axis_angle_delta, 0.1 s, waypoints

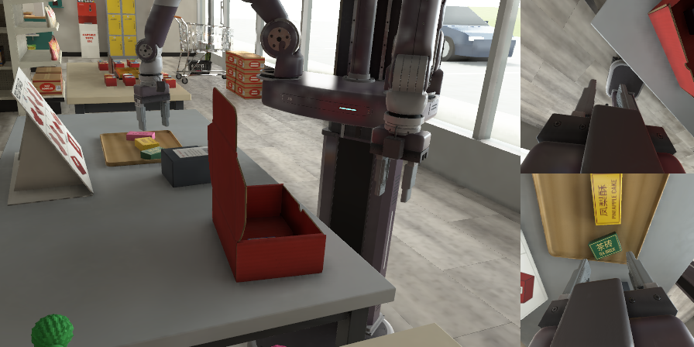R 227 -528 110, -4 0 -100, -97 25 4, 67. L 350 270 141, 0 0 -100, 1 -100 0, 40. Base. Camera 1186 529 472, -78 -53 -34, -58 82 4

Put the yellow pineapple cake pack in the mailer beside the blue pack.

right position: -4.5 -8.2 -1.2; rotation: -0.04 -0.31 -0.95 7.9
left position: 0.0 0.0 0.0
base: 0.0 0.0 0.0
